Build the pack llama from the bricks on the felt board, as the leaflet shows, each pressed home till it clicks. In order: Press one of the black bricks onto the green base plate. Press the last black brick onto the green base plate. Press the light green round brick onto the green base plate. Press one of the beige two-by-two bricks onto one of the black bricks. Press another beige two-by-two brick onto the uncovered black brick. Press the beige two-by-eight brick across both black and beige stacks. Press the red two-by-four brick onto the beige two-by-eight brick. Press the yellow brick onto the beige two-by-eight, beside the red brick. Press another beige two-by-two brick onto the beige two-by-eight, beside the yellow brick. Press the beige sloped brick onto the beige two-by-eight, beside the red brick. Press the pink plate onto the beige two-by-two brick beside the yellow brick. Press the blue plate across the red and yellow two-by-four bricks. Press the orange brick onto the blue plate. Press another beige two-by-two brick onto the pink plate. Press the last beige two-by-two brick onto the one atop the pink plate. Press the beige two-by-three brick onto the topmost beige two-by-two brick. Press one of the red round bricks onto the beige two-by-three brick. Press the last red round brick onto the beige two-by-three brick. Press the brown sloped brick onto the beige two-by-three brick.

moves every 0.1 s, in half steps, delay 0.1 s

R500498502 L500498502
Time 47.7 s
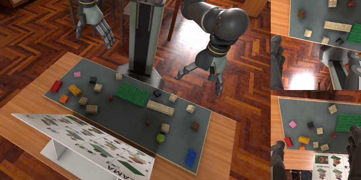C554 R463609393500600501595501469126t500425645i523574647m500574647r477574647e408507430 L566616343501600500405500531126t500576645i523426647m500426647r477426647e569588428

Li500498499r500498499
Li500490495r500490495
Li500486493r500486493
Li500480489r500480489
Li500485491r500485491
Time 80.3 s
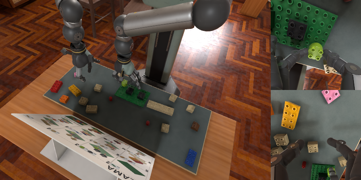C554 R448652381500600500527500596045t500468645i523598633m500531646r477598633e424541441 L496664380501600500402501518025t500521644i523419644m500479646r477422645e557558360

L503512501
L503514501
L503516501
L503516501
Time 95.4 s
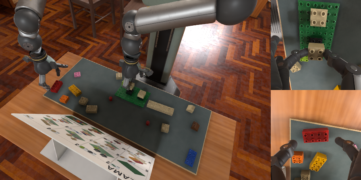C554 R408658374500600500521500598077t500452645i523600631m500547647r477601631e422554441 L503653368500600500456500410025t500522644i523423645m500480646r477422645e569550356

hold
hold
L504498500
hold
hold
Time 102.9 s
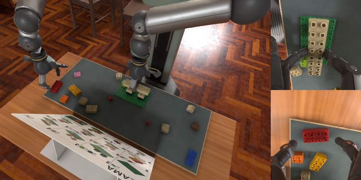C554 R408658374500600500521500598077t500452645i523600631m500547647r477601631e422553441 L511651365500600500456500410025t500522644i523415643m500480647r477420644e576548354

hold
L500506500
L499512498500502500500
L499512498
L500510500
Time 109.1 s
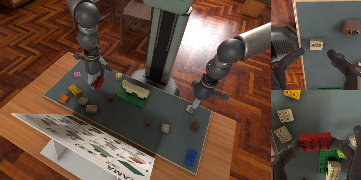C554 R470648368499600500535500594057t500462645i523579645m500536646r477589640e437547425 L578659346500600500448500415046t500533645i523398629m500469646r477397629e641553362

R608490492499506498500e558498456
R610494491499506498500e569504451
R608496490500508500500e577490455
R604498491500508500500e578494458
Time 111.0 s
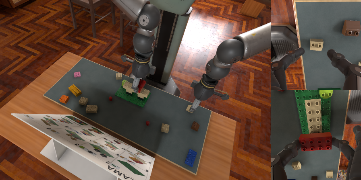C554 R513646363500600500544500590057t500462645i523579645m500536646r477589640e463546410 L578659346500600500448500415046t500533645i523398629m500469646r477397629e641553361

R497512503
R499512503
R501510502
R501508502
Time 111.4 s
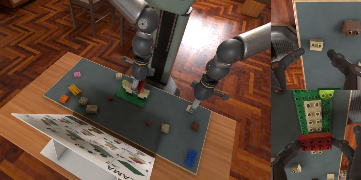C554 R512649363500600500545500589057t500462645i523579645m500536646r477589640e463548410 L578659346500600500448500415046t500533645i523398629m500469646r477397629e641553361

R499510503
R499514503
R499518503
R499520503
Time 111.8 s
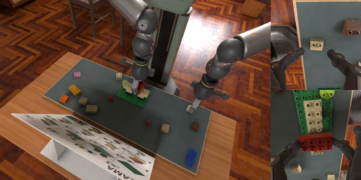C554 R512650363500600499545501589057t500462644i523579645m500537646r477589640e463549410 L578658346500600500448500415046t500533645i523398629m500469646r477397629e641553361

R499520503
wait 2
R500510504
R500502504
R500496504
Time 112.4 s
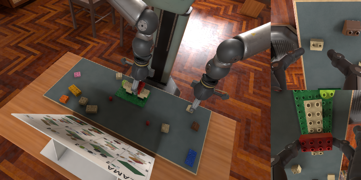C554 R512650363500600499545500589057t500463644i523579645m500537646r477589640e463549410 L578659346500600500448500415046t500533645i523398629m500469646r477397629e641553361

R500490504
R500488504
hold
hold
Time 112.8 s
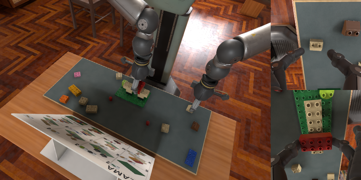C554 R512649363500600500545500589057t500462644i523579645m500537646r477589640e462548410 L578659346500600500448500415046t500533645i523398629m500469646r477397629e641553361

hold
R500502500
R500504500
R501506502
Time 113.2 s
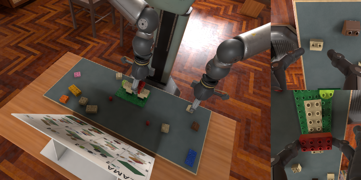C554 R512649363500600500545500589057t500462644i523579645m500537646r477589640e463548410 L578658346500600500448500415046t500533645i523398629m500469646r477397629e641553362

R501508504
R500510504
R499510503
R499514503
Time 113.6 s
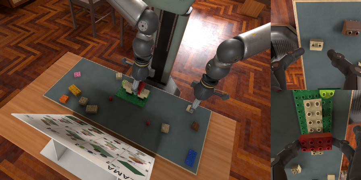C554 R513650363500600500545500589057t500462644i523579645m500537646r477589640e463549410 L578658346500600500448500415046t500533645i523398629m500469646r477397629e641553361

R499518503
hold
hold
R499508503t500513498m500480497
R500504504t500500501m500499500
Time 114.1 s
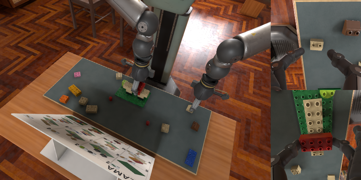C554 R513651363500600500545500589057t500462644i523579645m500537646r477589640e463549410 L578658346500600500448500415046t500533645i523398629m500469646r477397629e641553361

R500502504t500499500m500500501
R500500504m500501500
Rt500500499
R499494503t500499500
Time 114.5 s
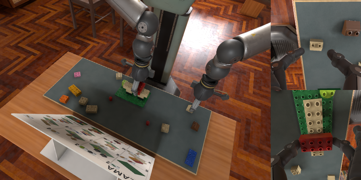C554 R513651363500600500545500589061t500460645i523579645m500539646r477589640e463549410 L578659346500600500448500415046t500533645i523398629m500469646r477397629e641553361

R497484503t500495500i500502499m500504500r500501499
R493472503500498500500t500497500i500508496m500502500r500504497
R468468506500486500500t500495500i500513493m500505500r500506496
R438472507500474500500t500494500i500513492m500506500r500508494
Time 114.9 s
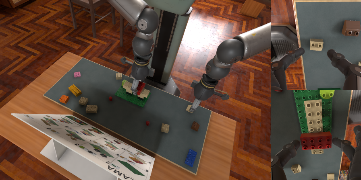C554 R511647363500600500543500590067t500457645i523584643m500542646r477589640e460546411 L578658346500600500448500415046t500533645i523398629m500469646r477397629e641553361

R418490509500464500500i500510493m500505500r500506496
R409504508500458500500r500506495e453482527 L499498503
R407514509500456500500i500506495r500506495
R407514509498456501500r500506494
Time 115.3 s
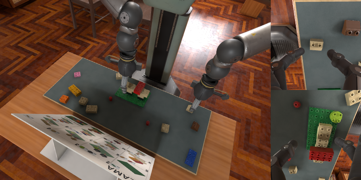C554 R496646364500600500521500598076t500453645i523593637m500547646r477596635e452543416 L578658346500600500448500415046t500533645i523398629m500469646r477397629e641553361

R409516510498456501500
R407518509498456501500
R407518509500456500500r500502498
R407516509501456502500
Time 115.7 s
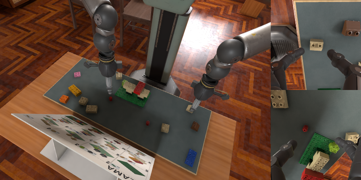C554 R476649366500600500488500599077t500452645i523594636m500547646r477598633e442541422 L578659346500600500448500415046t500533645i523398629m500469646r477397629e641553362

R405516510499454503500r500502498e467508526
R407518509498454501500r500505496e460528529
R406518511500456500500e462532528
R409516510500458500500e472524522
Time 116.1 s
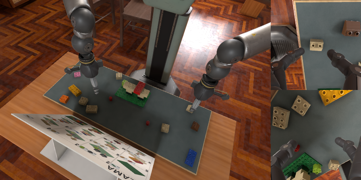C554 R454654367500600500452500588077t500452645i523594636m500547646r477598633e432545430 L578659346500600500448500415046t500533645i523398629m500469646r477397629e641553362

R415516508498458501500e479522517
R421514507499462503500r500502498e481524516
R441510508501474502500e484528513
R464506506500484500500e493516505
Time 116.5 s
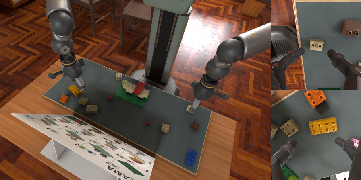C554 R436657369500600500429500571077t500452645i523594636m500547646r477601630e427550435 L578659346500600500448500415046t500533645i523398629m500469646r477397629e641553362

R484504502r500502498e501506497
hold
Rr500503497
R501498504
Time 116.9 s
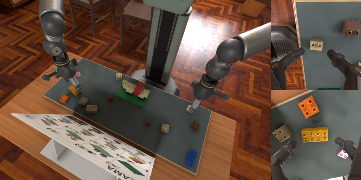C554 R432658369500600500426500567077t500452645i523594636m500547646r477601631e427550435 L578658346500600500448500415046t500533645i523398629m500469646r477397629e641553362

R501500504
R499508503
R499520503t500501500i500508493m500498500r500502498
R499528503t500502500m500495500
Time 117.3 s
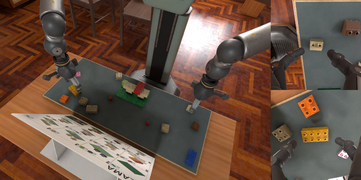C554 R432659369500600500426500567077t500452645i523594636m500547646r477601631e427551435 L578658346500600500448500415046t500533645i523398629m500469646r477397629e641553362

R501530502t500507500i500505496m500488500r500500499
R501524502t500502500i500505495m500498500r500503498
R501514502t500504500m500497500
R499506503t500506500m500496500
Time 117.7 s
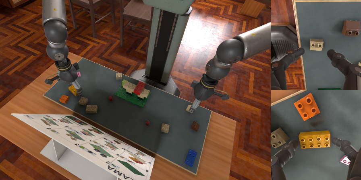C554 R432665369500600500426500567067t500455645i523599632m500540646r477600632e428555433 L578659346500600500448500415046t500533645i523398629m500469646r477397629e641553362

Rt500510500
Rt500510500m500495500
Rt500503500m500493500
R501486502t500511499i500502498m500477496r500495504
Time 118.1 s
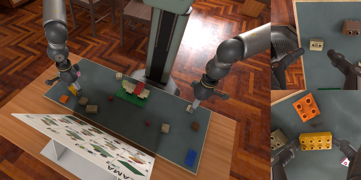C554 R432666369500600500426500567060t500461645i523598633m500539646r477602629e428555433 L578658346500600500448500415046t500533645i523398629m500469646r477397629e641553362

R505474502500502500500t500520496i500499501m500464490r500494505
R524458501500510500500t500523495i500496503m500463488r500494505
R546448501500520500500t500526493i500495504m500462487r500494505
R566452500500532500500i500495504r500494505
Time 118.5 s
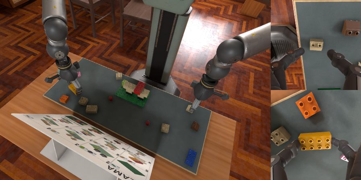C554 R436660369500600500430500571057t500461645i523595636m500535646r477597634e427551434 L578658346500600500448500415046t500533645i523398629m500469646r477397629e641553362

R580468501500542500500i500495504r500493505
R586478500500544500500r500493504
R586480500500544500500t500525494r500494504
R588480500499546498500r500493504
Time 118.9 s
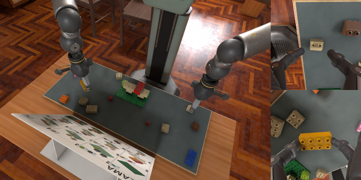C554 R453653368500600500454500589057t500461645i523589640m500536646r477588640e430550431 L578659346500600500448500415046t500533645i523398629m500469646r477397629e641553362

R588482500499546498500
R588482500502546499500e536492466
R586482500502544499500r500497501e544480463
R588482500500544500500e542486466
